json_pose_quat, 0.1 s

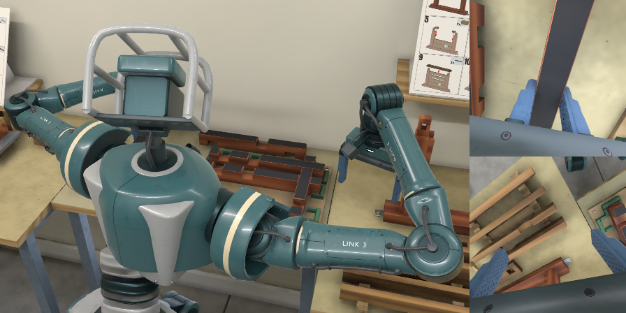R 310 -333 234, 0 0 -100, 0 100 0, 110. L 340 381 70, 0 0 -100, 34 -94 0, 30. Base. Camera -558 -625 948, 65 48 -58, 58 -81 -2
{"right": {"position": [0.310, -0.333, 0.234], "rotation": [0.000, 0.000, -1.000, 0.000], "gripper": 0.110}, "left": {"position": [0.340, 0.381, 0.070], "rotation": [0.001, -0.985, -0.175, 0.001], "gripper": 0.030}, "base": [0.000, 0.000, 0.000]}

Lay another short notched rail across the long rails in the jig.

{"left": {"position": [0.342, 0.361, 0.091], "gripper": 0.015}}
